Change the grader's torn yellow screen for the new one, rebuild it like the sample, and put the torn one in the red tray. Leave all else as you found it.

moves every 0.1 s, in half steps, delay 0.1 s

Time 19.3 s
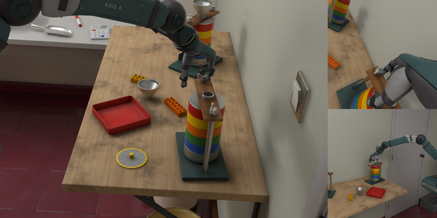C533 R533646509500600500587500550046t515503624i515584625m506544574e435573448

R471500529500494500500i499507500
R459498511500494500500
R456498491i502502500
R464498477500500500500i502498500
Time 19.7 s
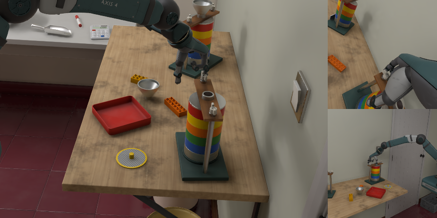C533 R527646513500600500585500553051t515503624i512595625m506544574e433572449

R482498465500504500500i503495501
R500498459500506500500i502492501
R524500462500508500500i499491501
R541500474499508502500i499493501
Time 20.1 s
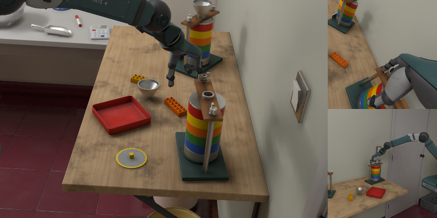C533 R524646507501600500586499552051t515503624i518594625m506544574e429567446

R548500494i498496501
R544502514500502500500i498500500
R528504531500498500500i497505499
R509504542500496500500i498508499
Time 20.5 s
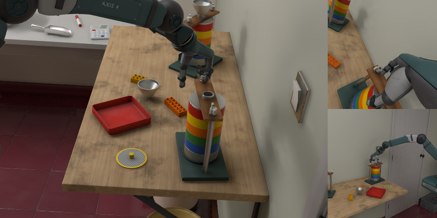C533 R532645507500600500587500549045t515503624i516582626m506544574e434571447

R486500540500494500500i499508499
R468500526500494500500i500506500
R459498505i501504500
R457498489500498500500
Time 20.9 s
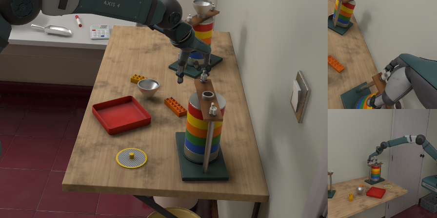C533 R529646513500600500585500552050t515503624i513593625m506544574e434573449

R468498472500500500500i502498500
R485498462500504500500i502494501
R508498460500506500500i501492501
R530500465500506500500i499491501
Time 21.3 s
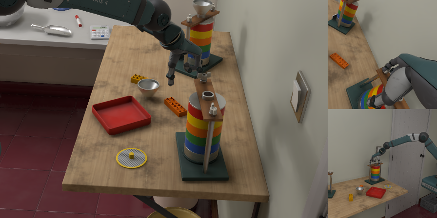C533 R523645509500600500586500552051t515503624i518595625m506544574e429567446

R545500480499506502500i499493500
R548500498i498498500
R540502519
R524504536500498500500i497506500
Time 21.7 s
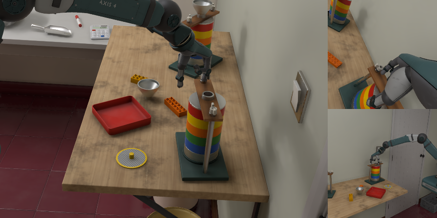C533 R531645506500600500587500549045t515503624i516583626m506544574e432570446

R502502542500494500500i498507499
R480500537500492500500i499507499
R464500520i501505499
R456498501500496500500i501503500
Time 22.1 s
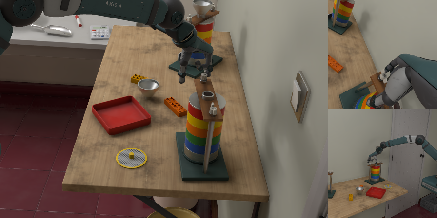C533 R531645513500600500585500552049t515503624i513591625m506544574e435574450

R462498482500498500500i502500501
R476498469500502500500i502499501
R495500465500504500500i501498500
R508500471500504500500
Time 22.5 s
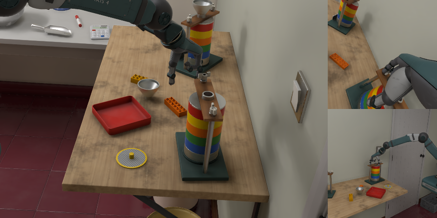C533 R524645509500600500585500552050t515503624i515592625m506544574e429568447

R514500482500504500500i500499500
R513500488
hold
R503500497
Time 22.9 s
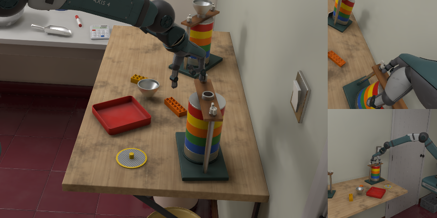C533 R526645506500600500586500550049t515503624i515591625m506544574e430567445

hold
hold
R493486501
R487472499
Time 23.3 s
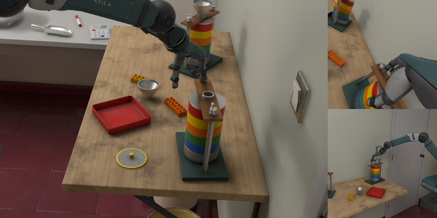C533 R526645505500600500586500550049t515503624i515591625m506544574e430567445

R490454492
R501450481500502500500
R515464454500508500500
R521486427500514500500
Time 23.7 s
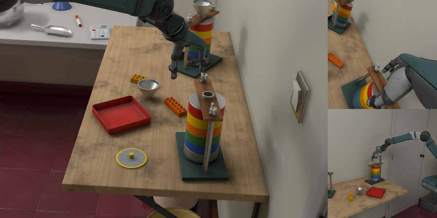C533 R525636503500600500587500549049t515503624i515591625m506544574e427565443

R527500403500518500500
R531506394500518500500
R533512394500518500500
R531516404499516502500
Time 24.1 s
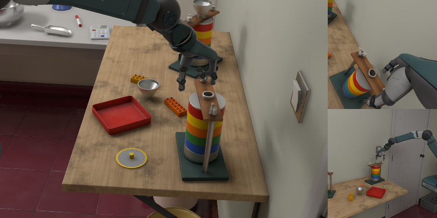C533 R531636483500600500592500538049t515503624i515591625m506544574e426562437

R522522431499512502500
R514524460500506500500
R508516481
hold
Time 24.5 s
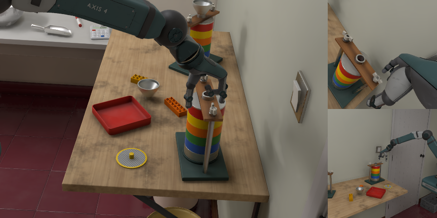C533 R535641472500600500595500531049t515503624i515591625m506544574e428562433

R502500496500500500500
hold
R500502500
R498512499
R498524499
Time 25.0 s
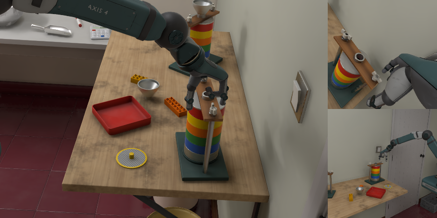C533 R535641471500600500595500531049t515503624i515591625m506544574e428562432

R500526500
R500522504
R495514511500498500500
R487506516500496500500
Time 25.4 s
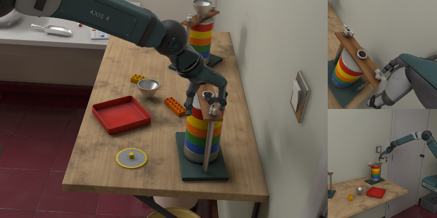C533 R535646471500600500595500531049t515503624i515591625m506544574e429563433

R477500519500496500500
R467498517500496500500
R462498502
R461498484
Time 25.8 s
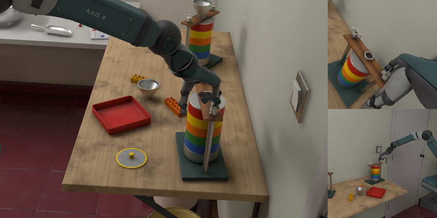C533 R531647474500600500594500533050t515503624i515593625m506544574e427562433

R472498469500504500500i501495501
R488498461500506500500
R512500460500508500500i499493501
R531500467499508502500i498494500
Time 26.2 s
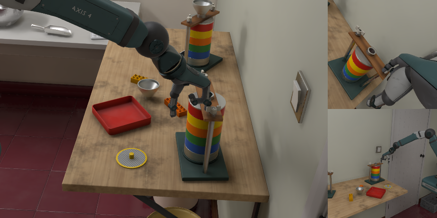C533 R525646470500600500595500532050t515503624i517593625m506544574e422558431

R545500486
R545502506500502500500i498501499
R536502523500498500500i498504500
R520502536500494500500i499506500
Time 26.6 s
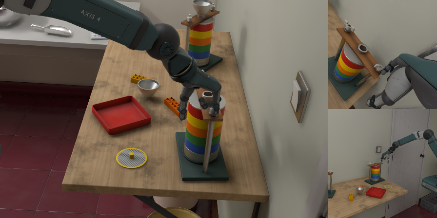C533 R532646467500600500596500529046t515503624i515584626m506544574e427561431

R497500540500492500500i500506500
R477500534500494500500i501506499
R463500517500496500500
R456498501
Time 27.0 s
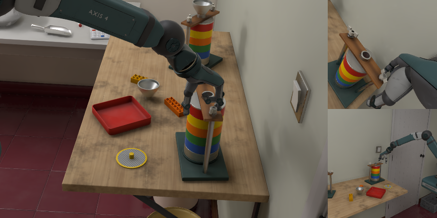C533 R533646474500600500595500533049t515503624i513591625m506544574e428563433

R461498484500500500500i502498500
R472498469500504500500i502495501
R493498460500506500500i501493501
R515498459500508500500i499492501
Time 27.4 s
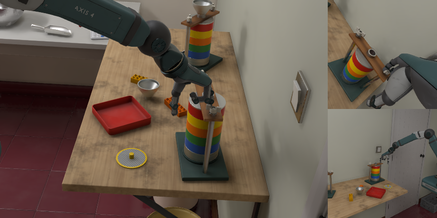C533 R525646472500600500594500533052t515503624i517597624m506544574e423559432

R534500469i499494501
R545502484499504502500i498497501
R543502507i498501500
R535502525500498500500i497504500
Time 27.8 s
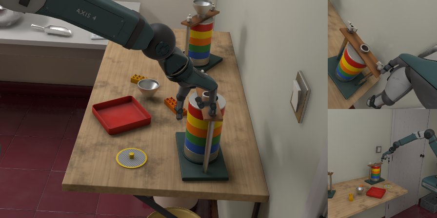C533 R530646467500600500596500530046t515503624i517584626m506544574e425560431

R515502537500496500500i498506499
R496500542500494500500i499507499
R474500531500494500500i500506499
R461500516500494500500i501504500
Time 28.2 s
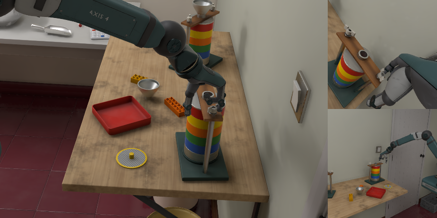C533 R534646472500600500595500532048t515503624i513589625m506544574e429563433

R456498497i502501500
R460498481500500500500
R477498467500504500500i503494501
R497500460500508500500i501492501
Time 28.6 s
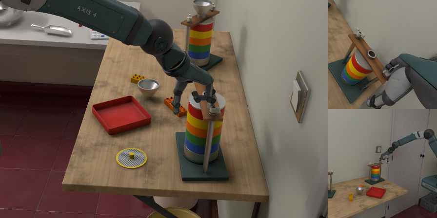C533 R526646473500600500594500534053t515503624i515598624m506544574e423559432

R520500461499508502500i499491501
R536500469499508502500i499493501
R546500489i498497500
R545502507500502500500i498501500
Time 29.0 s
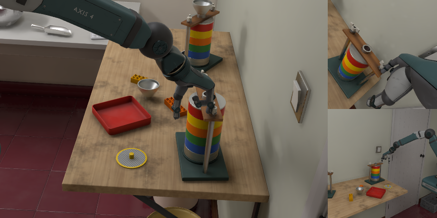C533 R528645467500600500595500530047t515503624i518586626m506544574e424559430

R532504526500498500500i497506500
R514502540500494500500i498508499
R489500539500492500500i499508499
R471500529500494500500i500506499
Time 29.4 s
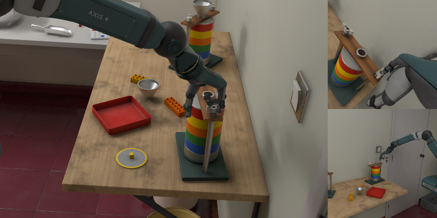C533 R535646471500600500595500531047t515503624i514586626m506544574e429563433

R461500512500496500500i501504500
R456498497
R463498479500502500500i502497501
R478498465500504500500i502493501
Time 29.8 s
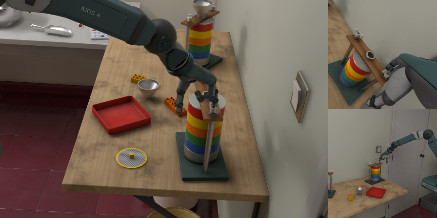C533 R528646474500600500594500534053t515503624i513598624m506544574e425560433

R501498460500506500500i501491501
R523500460499508502500i499490501
R539500473i498493500
R547500491500504500500
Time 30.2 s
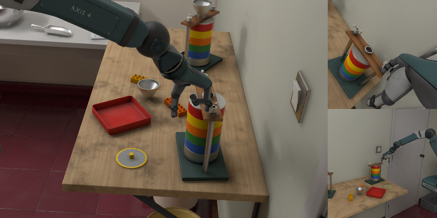C533 R527645468500600500595500531048t515503624i518589626m506544574e423558430

R540502512500500500500i497502500
R529502529500498500500i498506500
R510502539500494500500i499507500
R489500539500494500500i500507499
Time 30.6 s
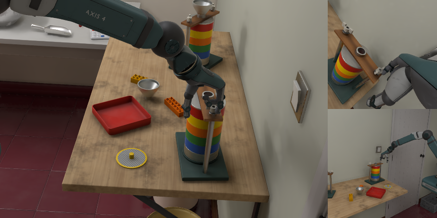C533 R534645469500600500595500530046t515503624i514585626m506544574e428562432

R468500526500494500500
R457500510i501503500
R460498492i502500500
R469498476500502500500
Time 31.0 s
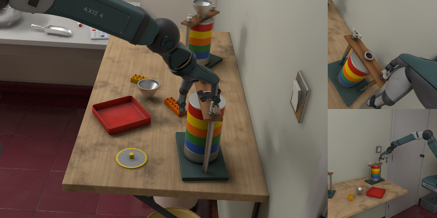C533 R529645474500600500594500534050t515503624i514593625m506544574e426561433

R487500469500504500500i501498500
R501500470500506500500
R508500480
R510500487499504502500
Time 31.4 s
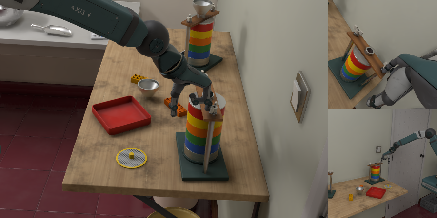C533 R526645469501600500595499532049t515503624i515591625m506544574e422558431

R507500492
hold
hold
hold
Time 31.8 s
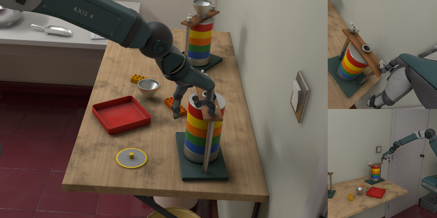C533 R527645467500600500595500530049t515503624i515591625m506544574e423559430

R493490501
R487476505500498500500
R490458509
R498448514500496500500t500502499i500496497
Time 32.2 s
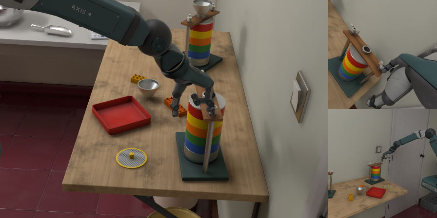C533 R526643468500600500595500530049t515503624i515591625m506544574e421558430

R511460537500494500500t501508493i501487483
R518480561500490500500t501512484
R524494583500488500500t500509484i501491487
R526498595500486500500t500508488i501492496
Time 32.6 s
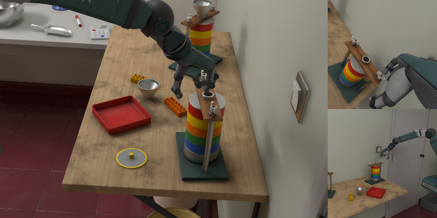C533 R527635475500600500594500535034t516512618i516578611m506544574e422558432

R528500600500486500500t500505497i500500499
R527502602501488498500t500504498i500497499m500500499
R527506602501488498500t500504499i500497500m500500499
R526510599501488498500m501500500
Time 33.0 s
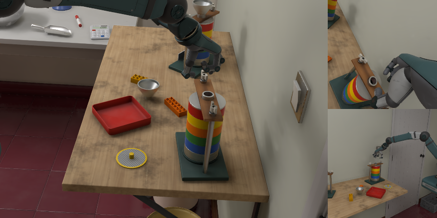C533 R534635495500600500590501544024t516520607i517574607m506544574e431567441

R519518586501490498500m500500501
R509528567501492498500t501502500
R504538538t500499500i500499500
R500548515t500501500i500497499m500500498
